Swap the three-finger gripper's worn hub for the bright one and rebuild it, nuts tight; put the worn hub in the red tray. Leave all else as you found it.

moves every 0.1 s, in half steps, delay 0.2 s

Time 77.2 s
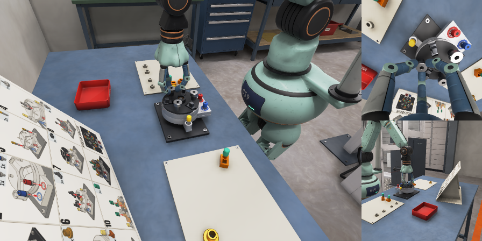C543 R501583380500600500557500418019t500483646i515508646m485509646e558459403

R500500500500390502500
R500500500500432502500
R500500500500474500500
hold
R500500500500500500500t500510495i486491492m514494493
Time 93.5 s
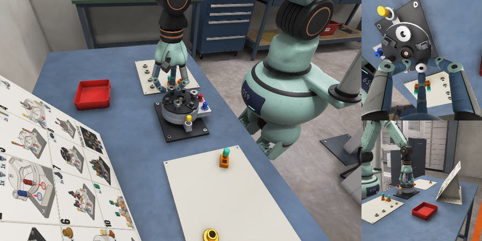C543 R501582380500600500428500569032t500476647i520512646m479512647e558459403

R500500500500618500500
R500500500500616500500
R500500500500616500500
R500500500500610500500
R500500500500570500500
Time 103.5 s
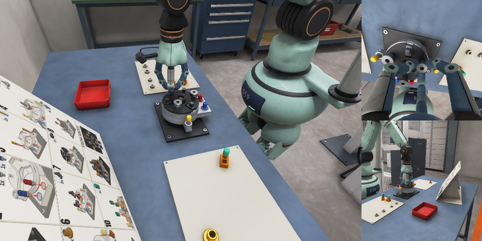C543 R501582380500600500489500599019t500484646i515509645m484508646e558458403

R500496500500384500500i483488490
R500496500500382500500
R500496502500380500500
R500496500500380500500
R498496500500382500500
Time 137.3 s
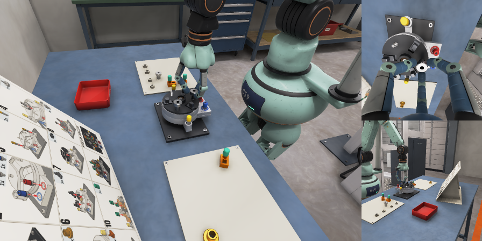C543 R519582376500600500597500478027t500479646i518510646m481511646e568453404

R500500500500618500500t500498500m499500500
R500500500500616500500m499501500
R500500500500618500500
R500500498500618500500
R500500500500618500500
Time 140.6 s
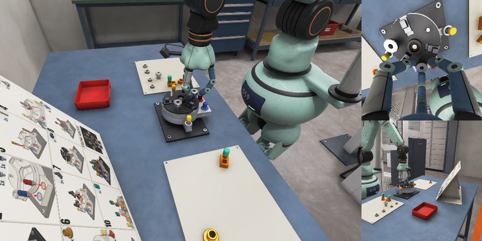C543 R519582376500600500556500583031t500476646i520511646m479512646e568453404

R500500500500498500500t500505500i496498500m503498500
hold
R500500500500498500500t500505500m503498500
R500500500500496500500t500505500i496498500m504498500
R500500500500496500500t500499500i496498500
R500500500500488500500t500499500i501500500m504498500
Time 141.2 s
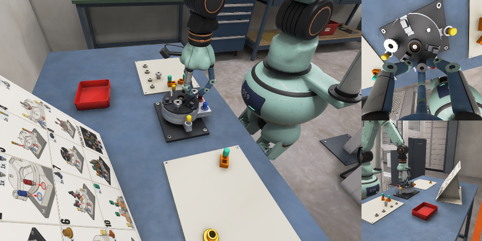C543 R519582376500600500555500584024t500481647i517510646m482510646e568453404

R500500500500448500500t500507497i493496496m506496497
R500500500500406500500t500513494i486492492m513493492
R500500500500386500500t500516492i482489489m518491489
R500498500500382500500t500516492i481488488m519490488
R500498500498384500500i482488489m519491489
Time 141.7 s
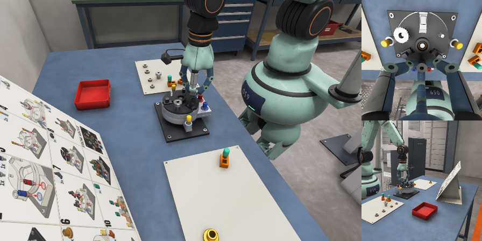C543 R519582376500600500508500600019t500483646i515510646m484508646e568453404

R500498500498382500500
R500496500500380500500
R500496500500382500500
R498496500500382500500
R498496500500384500500
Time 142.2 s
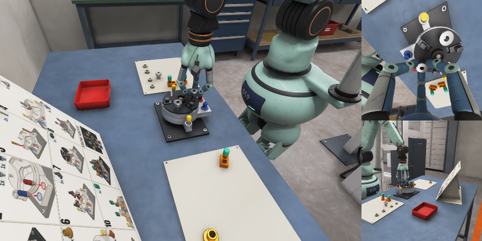C543 R519582376500600500414500551019t500483646i514510646m484508646e568453404

R500496500500382500500
R500496500500382500500
R498496500500382500500
R498496500500384500500
R500496500500384500500i483488489m519492489
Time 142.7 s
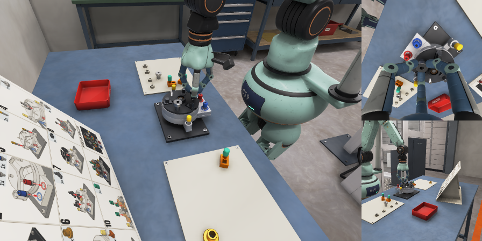C543 R519582376500600500416500446019t500483646i514510646m484508646e568453404

R500496500500380500500
R500496500500380500500
R500494500500382500500
R500494500500384502500
R500496500500382502500
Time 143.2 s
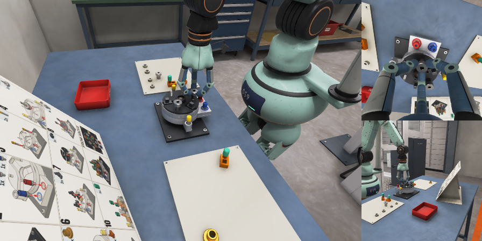C543 R519582376500600500511500401019t500483646i515509646m485508646e568453404

R500494500500384500500
R500494500500382500500
R500498500500382500500
R500500500500388500500
R500500500500432500500
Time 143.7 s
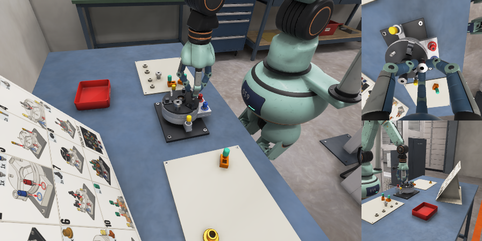C543 R519581376500600500594500466018t500483646i515509646m485509645e569453404

R502500500500476500500
hold
hold
R500486500
R500472500500504500500
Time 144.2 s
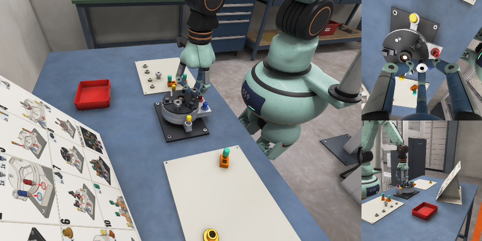C543 R519581376500600500600500507018t500483646i515509646m485509645e569453404

R500468500500520500500
R499470506500542500500i481489489m518492490
R492474523500572500500
R486484544500598500500
R480504566500606500500
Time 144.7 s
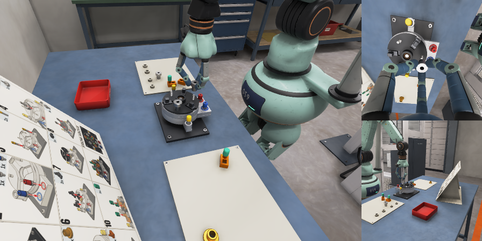C543 R519574377500600500599500484018t500483646i515509646m485509645e573451407

R478520581500608498500
R476530589502610498500
R474532593502608500500
R474532593502608500500
R476532593502608500500
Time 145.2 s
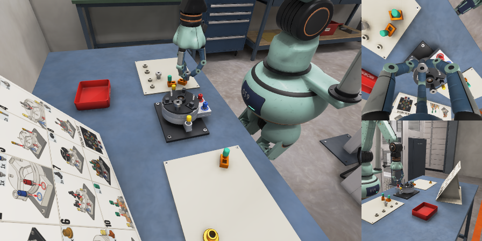C543 R513578397500600499540499408018t500483646i515509646m485509645e571451411

R474532591502608500500
R474532591502608500500
R474534593502608500500
R476536591502608500500
R478540579502608500500
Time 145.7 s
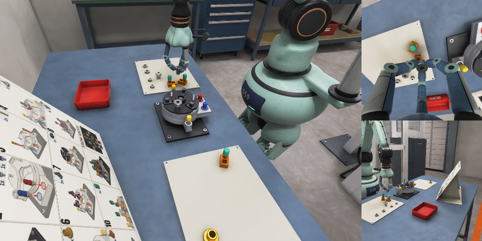C543 R506587422500600499442500418018t500484646i515509646m485509645e561455418

R483544560502608500500i480489488
R490542537502608500500
R495538519502602500500
R499528506502566502500
R500518502502526502500
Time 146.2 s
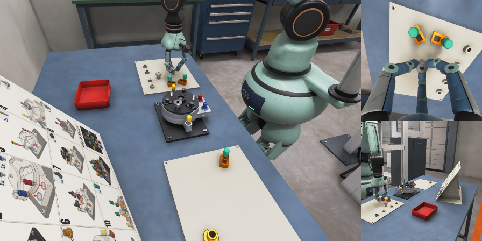C543 R501598439500600500400501506018t500484646i515510646m485509645e549463427

R500508500
hold
hold
Rt500511495i485492492m513493494
Rt500504498i495497497m505498498
Rt500499500i501500500m499501500
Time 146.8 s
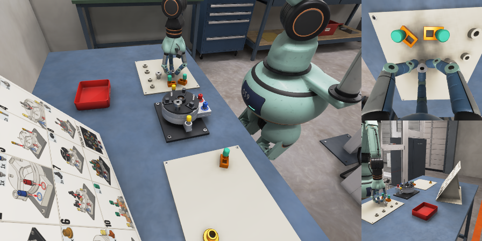C543 R501601439500600500404500526018t500484646i515510646m485509645e546465428

Rt500497500i503501500m498502500
Rt500495500i504502500m496502500
Rt500493500i505502500m495503500
hold
hold
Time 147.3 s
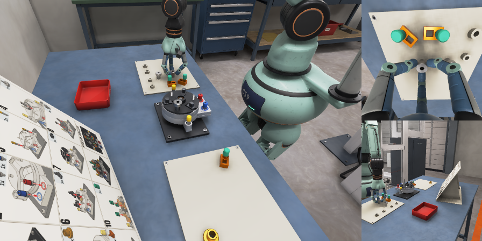C543 R501601439500600500403499526025t500480646i517511646m482511646e546465428

Rm499500501
R500498500
R500496500500502500500
R500484500500510500500
R501468496500520500500t500500501i500500501
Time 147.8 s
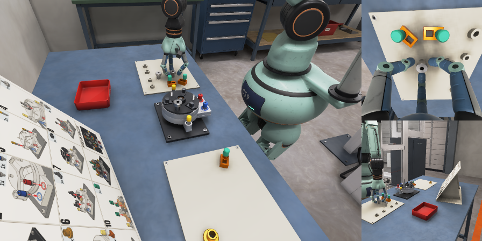C543 R501601439500600500404499526034t500475646i521513646m478513647e546465428

R501448482500540500500
R503438462498558500500
R505442424498566500500
R507454390500568498500
R508464373500568498500
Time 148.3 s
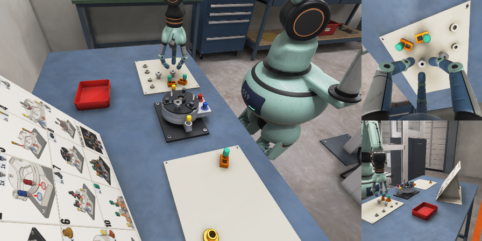C543 R501589433499600500419499558034t500475647i522513647m478512647e554459425

R508468371498568500500
R508470371498568500500
R508470370498568500500
R508472371498566500500
R508472370498568500500
